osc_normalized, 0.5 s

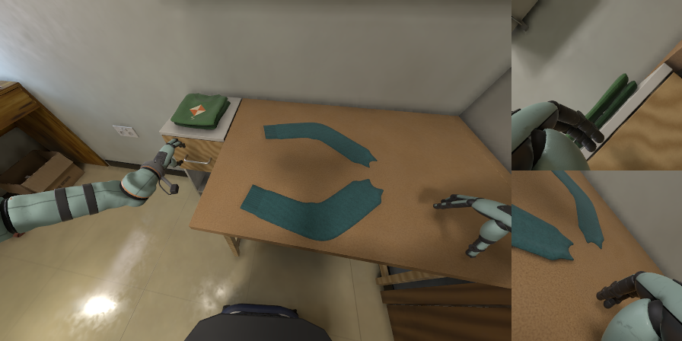R 385 -403 843, 0 0 -100, 100 0 0, 81, tips 13 -10 103, 18 89 104, 3 90 105. L 647 299 762, 67 -9 -73, -73 9 -68, 43, tips 13 -12 104, 18 -67 105, 4 -68 106. Base. Head 3 34. Camera 240 5 1207, 61 4 -79, 5 -100 -2

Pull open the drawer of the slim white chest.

[0.000, 0.000, 0.000, 0.000, 0.000, 0.000, -1.00, 0.000, 0.000, 0.000, 0.000, 0.000, 0.000, 0.000, 0.000, 0.000, 0.038, -0.008, -0.347, -0.012, -0.069, -0.012, -0.04, 0.000, 0.000, 0.000, 0.000, 0.008, 0.000, 0.000, 0.006, -0.007, 0.000, 0.000, 0.000, 0.000, 0.000]
